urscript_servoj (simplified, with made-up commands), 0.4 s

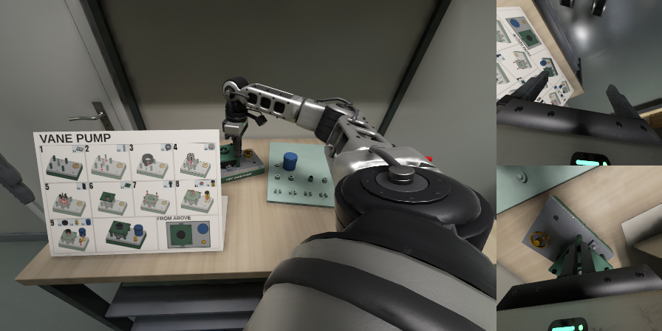R joints 72 70 -63 82 -98 98 165, 452 -468 110, 1 0 -100, -41 91 0, 9. L joints 108 18 -76 90 -72 109 -103, 402 39 288, 0 0 -100, 0 100 0, 110. Torso joints 430. Base. Head -52 36. Camera 94 -69 439, 50 -64 -59, -79 -62 0
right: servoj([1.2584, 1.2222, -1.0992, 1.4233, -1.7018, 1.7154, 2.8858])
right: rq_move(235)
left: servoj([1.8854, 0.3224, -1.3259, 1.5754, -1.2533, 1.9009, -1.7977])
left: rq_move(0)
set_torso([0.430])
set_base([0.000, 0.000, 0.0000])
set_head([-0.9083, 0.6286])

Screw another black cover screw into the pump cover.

right: servoj([1.2565, 1.2232, -1.0996, 1.4250, -1.7016, 1.7132, 2.8869])
right: rq_move(200)
set_base([0.000, 0.000, 0.0004])
set_head([-0.9070, 0.6285])
